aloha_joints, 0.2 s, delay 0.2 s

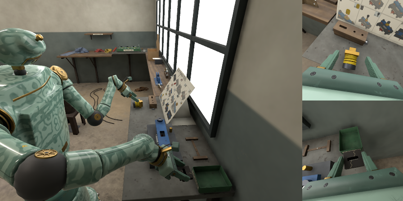R joints 104 35 -118 86 -151 50 68, 701 -220 87, 76 2 -65, 2 -100 1, 54. L joints 44 -15 52 121 133 119 -87, 508 443 82, 69 14 -71, 20 -98 -1, 78. Torso joints 297. Base. Camera 545 -629 615, 6 88 -46, 100 -7 0
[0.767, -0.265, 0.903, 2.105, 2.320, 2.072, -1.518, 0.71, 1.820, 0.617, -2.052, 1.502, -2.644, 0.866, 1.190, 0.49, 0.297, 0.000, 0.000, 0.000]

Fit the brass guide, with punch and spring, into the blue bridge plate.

[0.761, -0.265, 0.907, 2.076, 2.353, 2.024, -1.491, 0.71, 1.821, 0.618, -2.052, 1.506, -2.648, 0.868, 1.192, 0.40, 0.297, 0.000, 0.000, 0.000]
